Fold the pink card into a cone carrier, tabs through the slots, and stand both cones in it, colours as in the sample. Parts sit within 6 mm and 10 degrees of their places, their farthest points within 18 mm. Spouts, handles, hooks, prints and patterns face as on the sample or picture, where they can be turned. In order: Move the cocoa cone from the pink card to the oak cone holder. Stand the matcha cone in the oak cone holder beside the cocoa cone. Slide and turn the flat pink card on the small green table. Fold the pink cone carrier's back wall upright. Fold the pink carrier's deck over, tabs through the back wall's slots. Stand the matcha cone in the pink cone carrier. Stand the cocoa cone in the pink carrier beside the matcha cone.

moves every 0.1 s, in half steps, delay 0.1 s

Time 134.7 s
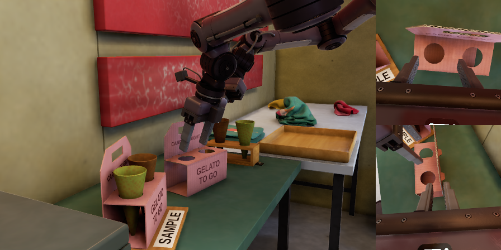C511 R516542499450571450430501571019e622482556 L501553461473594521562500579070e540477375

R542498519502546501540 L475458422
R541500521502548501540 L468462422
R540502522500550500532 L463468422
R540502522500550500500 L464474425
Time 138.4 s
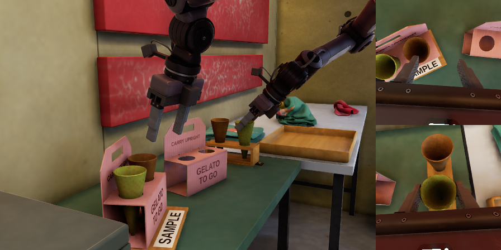C511 R540554521439573531546500589060e641485556 L487540431473594521562500579070e544469352

hold
R503500499500500500500
R503500499500500500496
R503500499500500500509
hold
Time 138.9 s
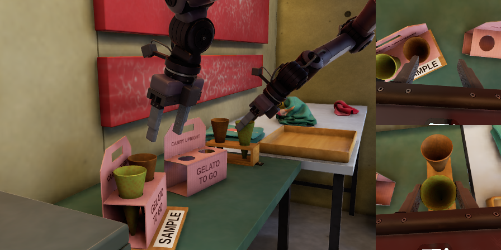C511 R540554521439573532547500588059e641485556 L487540431473594521562500579070e544469352

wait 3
R501500498
hold
hold
R503486499
R503470499
R501452498
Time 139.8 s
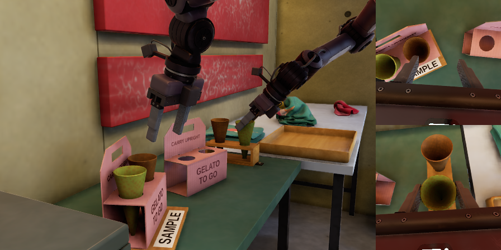C511 R540552521439573532547500589059e641485557 L487540431473594521562500579070e543469352

R500440496
R492436489
R483442477
R464458454500502500500
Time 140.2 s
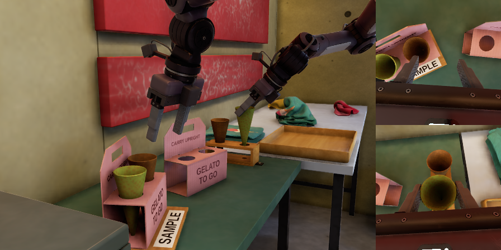C511 R539540519439573532546501589059e641492552 L487540431473594521562500579070e544469352

R446472436500504500500
R438478426
R438480422500502500500
R440482423500502500500
